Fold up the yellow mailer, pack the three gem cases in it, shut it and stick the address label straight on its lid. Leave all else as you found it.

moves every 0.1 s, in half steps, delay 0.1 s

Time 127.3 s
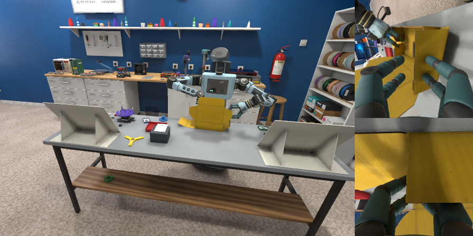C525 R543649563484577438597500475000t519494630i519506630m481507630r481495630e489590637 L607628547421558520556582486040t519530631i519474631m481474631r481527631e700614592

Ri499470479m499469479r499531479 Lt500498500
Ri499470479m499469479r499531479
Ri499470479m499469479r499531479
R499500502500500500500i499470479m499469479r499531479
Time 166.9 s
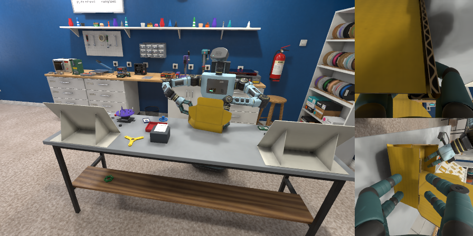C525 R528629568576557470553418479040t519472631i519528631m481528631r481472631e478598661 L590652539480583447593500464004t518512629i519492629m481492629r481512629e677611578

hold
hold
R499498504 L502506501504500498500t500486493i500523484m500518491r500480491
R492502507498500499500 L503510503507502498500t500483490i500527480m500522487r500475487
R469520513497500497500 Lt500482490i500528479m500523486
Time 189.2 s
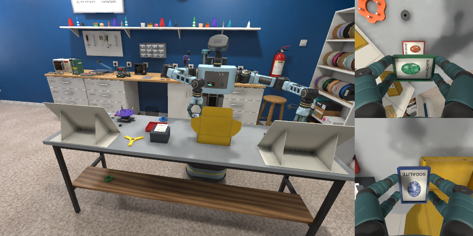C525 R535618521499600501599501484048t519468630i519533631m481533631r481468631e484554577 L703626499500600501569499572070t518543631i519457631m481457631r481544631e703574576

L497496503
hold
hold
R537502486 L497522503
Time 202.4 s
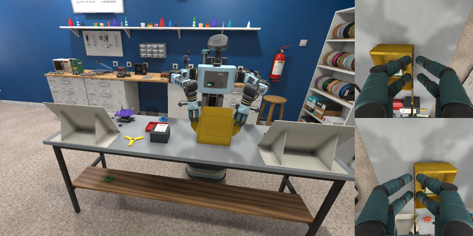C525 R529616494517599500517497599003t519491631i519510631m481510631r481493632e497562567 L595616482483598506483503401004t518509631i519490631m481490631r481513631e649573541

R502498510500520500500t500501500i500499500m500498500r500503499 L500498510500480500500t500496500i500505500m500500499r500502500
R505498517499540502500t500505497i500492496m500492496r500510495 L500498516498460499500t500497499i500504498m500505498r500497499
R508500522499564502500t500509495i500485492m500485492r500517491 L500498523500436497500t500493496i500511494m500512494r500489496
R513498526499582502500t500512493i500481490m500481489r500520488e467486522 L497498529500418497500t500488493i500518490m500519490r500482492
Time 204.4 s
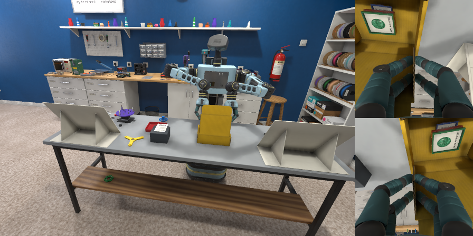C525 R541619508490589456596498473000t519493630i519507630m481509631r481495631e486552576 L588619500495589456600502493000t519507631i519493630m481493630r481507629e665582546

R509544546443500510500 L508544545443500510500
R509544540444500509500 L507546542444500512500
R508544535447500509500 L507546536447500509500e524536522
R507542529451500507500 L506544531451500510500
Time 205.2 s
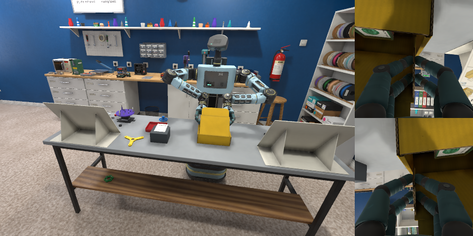C525 R543632518483551415597492477000t519493630i519507630m481508631r481495631e488565572 L590631510487551415599508490000t518507631i519493630m481493630r481507629e672594553

Lm500515493
hold
hold
Lt500491495i500512494m500512494r500490495
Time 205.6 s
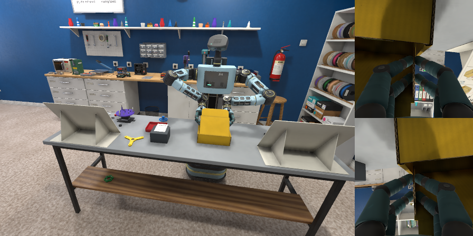C525 R543632519484548414597492477000t519493630i519507630m481508631r481495631e488565572 L590632511487548413599509490000t518508630i519493630m481493630r481508629e672595553

Lt500497498i500504498m500504498r500496498
Lt500501500i500499500m500499500r500501500
Lt500503500i500497500m500497500r500503500
Lt500505500i500495500m500495500r500505500
Lt500508500i500491500m500491500r500510501
Lt500508500r500510501
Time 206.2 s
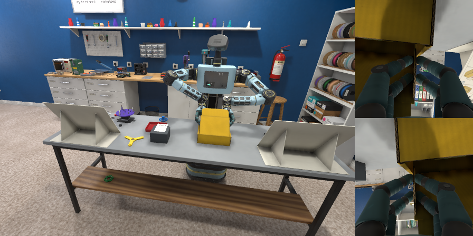C525 R543632519484548414597492477000t519493630i519507630m481508631r481495631e488565572 L590633511487548413599508490009t518514631i519489630m481489630r481513629e672595553

Lt500507500r500505501
Rt500511495m500481489 Lr500500501
Lt500500501
Lt500498500
Lt500497500
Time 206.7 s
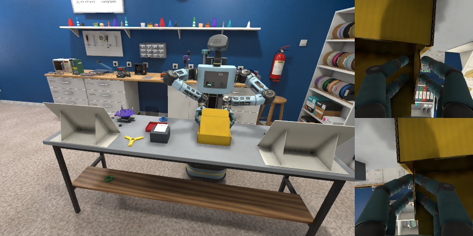C525 R543632519484548414597492477000t519493630i519507630m481508631r481495631e488565572 L590633511487548413599508490020t518519631i519483631m481483631r481517631e672595553

L502494507
L508478532501502496500
L515460558503506490500
L530462552509524476500
L543474529514544460500
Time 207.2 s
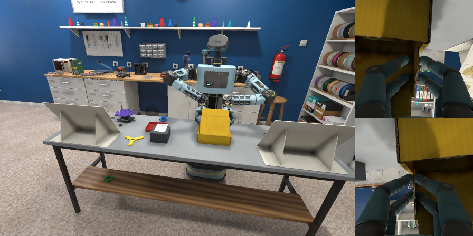C525 R544632519484548414597492477000t519493630i519507630m481508631r481495631e488565572 L591629516487549414599505488018t518517631i519483631m481483631r481517631e674593554

L553488504520560449500
L557490497522568444500
L551482500524570442500r500501500
L543466507524570442500
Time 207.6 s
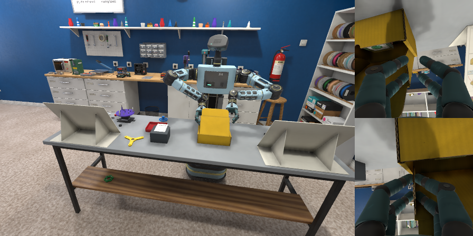C525 R544632519484548414597492477000t519493630i519507630m481508630r481495631e488565572 L599627518477563426588482456018t518517631i519483631m481483631r481516631e689580560

L528442520524570442500e532422518
L515420533524570442500e510422500
L505404545524570442500
L496398550524570442500
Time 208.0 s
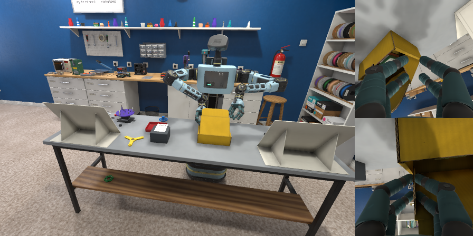C525 R544632519484548414597492477000t519493630i519507630m481508630r481495631e488565572 L604618521475580445555465424018t518517631i519483631m481483631r481517631e693568562

L475404554521568442500
L449416551517562447500
L417442546511550458500e384440427
R499500502 L392468536505536468500e363452428
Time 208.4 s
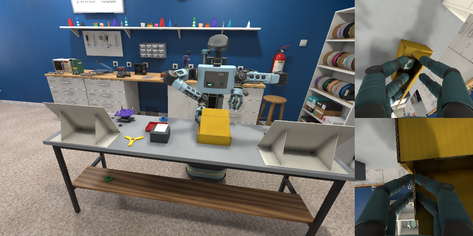C525 R544632519483548414597492477000t519493630i519507630m481508630r481495631e488565572 L600604530485591462513464408018t518517631i519483631m481483631r481517631e681558553

L375488531499528476500e350460438
L373498524495522481500
L382506503491518485500
L399510483489514488500
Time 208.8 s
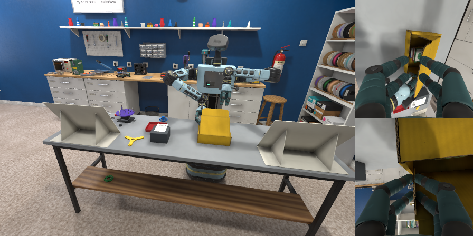C525 R544632519484548414597492477000t519493630i519507630m481508631r481495631e488565572 L580601534492593464492464407018t518517631i519483631m481483631r481517631e657552544

L434510477489510494500
L467506484
hold
hold
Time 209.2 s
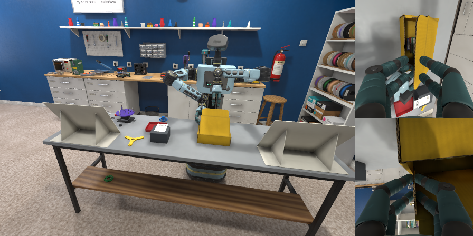C525 R543632519484548414597492477000t519493630i519507630m481509631r481495631e488565572 L569603531495592460485460409018t518517631i519483631m481483631r481517631e648552543

hold
hold
Rm500480489 L501516496500502500500
L500534490t500497500i500503500m500503500r500497500
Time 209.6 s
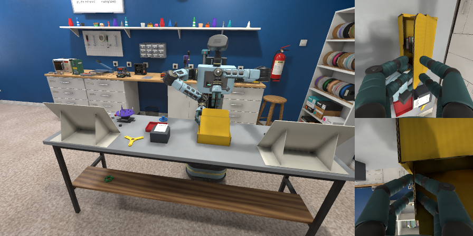C525 R543632519484548414597492477000t519493630i519507630m481509630r481495631e488565572 L569603530494591460485460410018t518517631i519483631m481483631r481517631e648552542

L500542490t500497499i500504499m500504499r500495498
Rt500508496i500489495m500484492r500513493 L501536493500502500500t500497500i500503500m500503500r500497500
Rt500503499i500496499m500495498r500505498 L502526501t500496499i500505499m500505499r500494498
Rt500499500i500501500m500501500r500499500 L502520507t500500501i500500501m500500501r500500501
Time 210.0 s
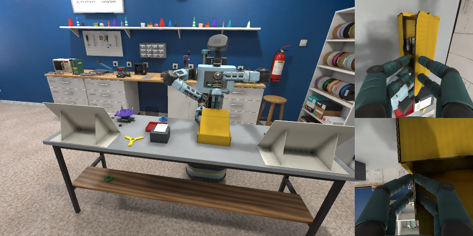C525 R543632519484548414597492477000t519493630i519507630m481509631r481495631e488565572 L569609529494592460484460410012t518514631i519486630m481486630r481514630e648555542

Rt500497500i500503500m500503500r500497500 Lt500497499i500505499m500505499r500495499
Rt500495500i500505500m500505500r500495500 L502508507t500497499i500505498m500505498r500495498
Rt500492500i500509500m500508500r500488500 L502502504t500495498i500507498m500507498r500493498
R502498504t500491500i500507500r500490500 Lt500497499i500504499m500504499r500496499
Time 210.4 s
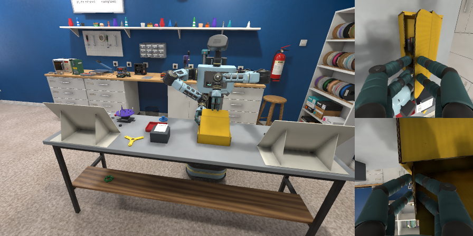C525 R543632519484548414597492477006t519488631i519510630m481512631r481491631e488565572 L569611529494592460484460410005t518511630i519490629m481490629r481511629e648556542

R504492521496500502500t500494500m500504500r500493500 Lt500499500i500501500m500501500r500498500
R507488539495500503500t500498500i500502500m500501500r500498500 Lt500501500i500499500m500499500r500500501
R510484554492498507500t500501501 Lt500501501i500498501m500498501
R504482559492498507500t500504501i500497501m500495500r500505500 Lt500501501i500498501m500497501r500501500
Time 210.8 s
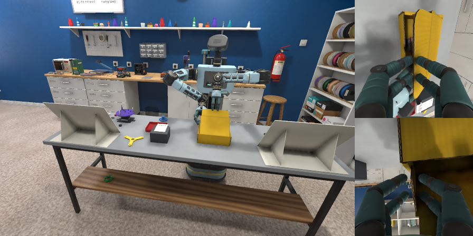C525 R544631522483546413597493478018t519481631i519516630m481518631r481483631e489566572 L569611530494592460484460410005t518511630i519491629m481491629r481511630e648556542

R467482553496502502500t500504500 L502506507499500502500i500498501r500501500
R429478540501508493500t500506500i500496501r500505500e416510569 L502512510496500502500t500501500i500498501r500501500
R421468506508524478500t500506500i500495500m500495500r500505500e408512580 L503516515493500502500m500498500r500501500
R439458471512538463500t500505500i500494500m500495500r500505500 L502518517i500498500
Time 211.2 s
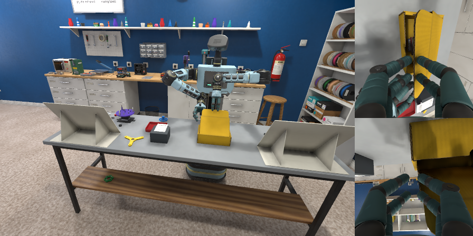C525 R538628530482545413597492476010t519487631i519513631m481513631r481488631e479567580 L570612530493591459484459410008t518512631i519489630m481488630r481512630e649556542

R470450442518550453500t500506500i500494500m500495500r500505500 L503522518492500501500
R491446428519554448500t500506500i500494500m500495500r500505500 L506530518492500501500
R503446423520556447500t500505500i500495500m500495500r500505500 L507534521490500502500
R510450423520554447500t500502499i500497499m500497499r500503499 L505536522490500502500t500499500i500501500m500501500r500498500
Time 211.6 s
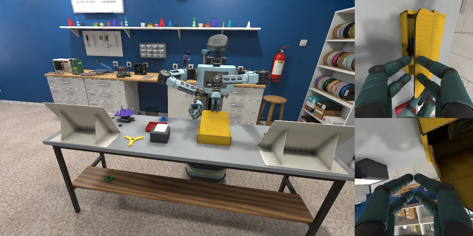C525 R532621521473559424582473450000t519493632i519507632m481508631r481493631e477566582 L570616533492589455485454412010t518513631i519487630m481487630r481513631e648558541

R521462419519554444500t500505498i500493497m500494498r500507498 L505536522490500502500t500498499i500503499m500503499r500497499
R538476415519554444500i500492497r500507497e554496451 L505536519489500501500r500496499
R558496408519554444500m500494498 L505536519489500501500r500497499e483508499
R578512403520554447500 L505536519490500502500t500500501i500501500m500500501r500499500
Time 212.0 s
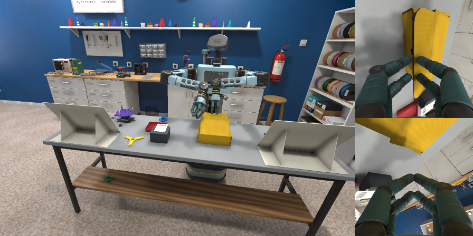C525 R535616508473576441551459424000t519494631i519506632m481507631r481494631e485565574 L570622536491586450485449415006t518512630i519489630m481489630r481511630e646560541

R589524399520554447500 L505538517490500502500t500500501i500499501m500499501
R593530400520554447500 L506538515490500502500
R592538402517552447500t500504498i500494497 L504540514489500501500
R585548407514550450500r500505497 L503538513489500501500
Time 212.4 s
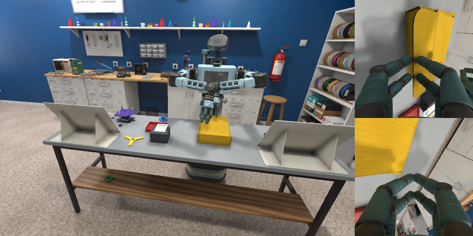C525 R550620492482589459512461409000t519494631i519506632m481507631r481494631e505570564 L571628538490583445486444418007t518512631i519489630m481489630r481512630e643562541

R564576430510538462500 L503538513490500502500
R539600457506524477500t500503498m500495497 L501538511490500502500r500500501
R518600484 L501538511490500502500
R506578499r500505498 L501538508489500501500
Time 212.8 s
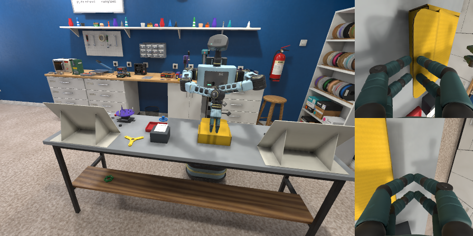C525 R560632481494595469484469406000t519494631i519506632m481506631r481494631e521577561 L571634540490579440487439422008t518512631i519488631m481489630r481512631e640566541

R501550511i500495497m500496498 L501534508492500501500
R502528517 L501528506489500501500i500499500m500499500r500500499
R502512517t500503499 L500538503476500504500
R501504511 L502550501461500507500
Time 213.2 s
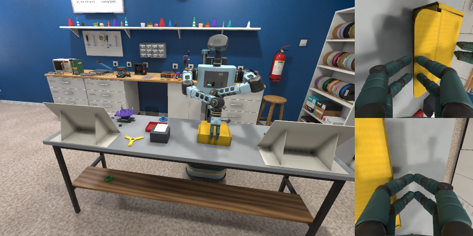C525 R561641482494595468484468407000t519494631i519506631m481507631r481494631e520581562 L571640540489575435487434426008t518512631i519488631m481488630r481513631e637569541

L500556497453500508500
Ri500496498 L499552492454500509500
Rt500505498i500492497m500493497r500508497 L497546485460502509500t500499500
Rt500510495i500485492m500486493r500515492 L497538482465502508500t500497499i500502499m500502499r500497499
